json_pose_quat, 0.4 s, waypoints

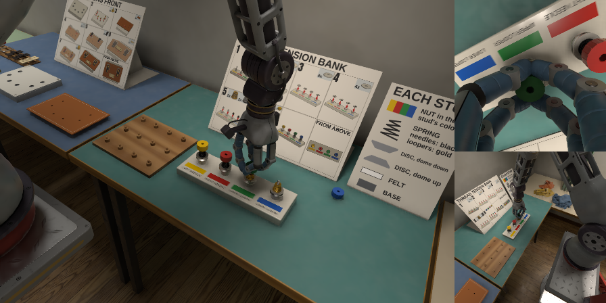R 644 -192 86, -1 1 -100, 41 91 0, 0, tips 20 -4 146, 18 7 146, -18 6 146, -18 -6 145. Base. Camera 120 -429 575, 68 40 -62, 55 -84 6
{"arm": {"position": [0.644, -0.192, 0.086], "rotation": [0.005, -0.207, -0.978, -0.002], "gripper": 0.000, "thumb": [0.020, -0.004, 0.146], "index": [0.018, 0.007, 0.146], "middle": [-0.018, 0.006, 0.146], "ring": [-0.018, -0.006, 0.145]}, "base": [0.000, 0.000, 0.000]}

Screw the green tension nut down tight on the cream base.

{"arm": {"rotation": [0.005, -0.642, -0.767, -0.001], "thumb": [0.018, 0.010, 0.139], "index": [0.018, -0.014, 0.135], "middle": [-0.018, -0.015, 0.134], "ring": [-0.018, 0.013, 0.135]}}
